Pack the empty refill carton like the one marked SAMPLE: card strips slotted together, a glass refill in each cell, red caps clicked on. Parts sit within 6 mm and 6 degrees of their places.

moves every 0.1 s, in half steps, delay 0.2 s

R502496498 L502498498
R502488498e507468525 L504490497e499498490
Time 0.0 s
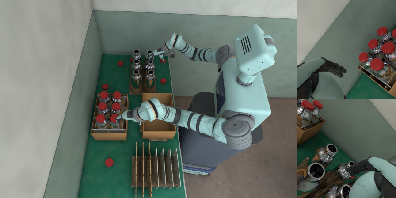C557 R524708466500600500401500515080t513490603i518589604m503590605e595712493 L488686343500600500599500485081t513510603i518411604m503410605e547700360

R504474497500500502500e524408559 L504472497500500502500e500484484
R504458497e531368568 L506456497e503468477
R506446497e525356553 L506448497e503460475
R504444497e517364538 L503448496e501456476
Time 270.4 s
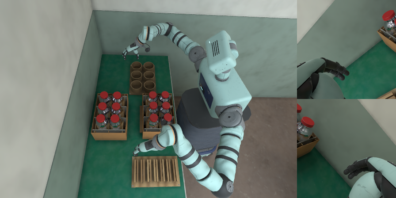C557 R483700463500600500400500494067t513499605i520579606m506579606e544685522 L507700314500600499597500526067t513501605i520421606m505421606e584686277

done
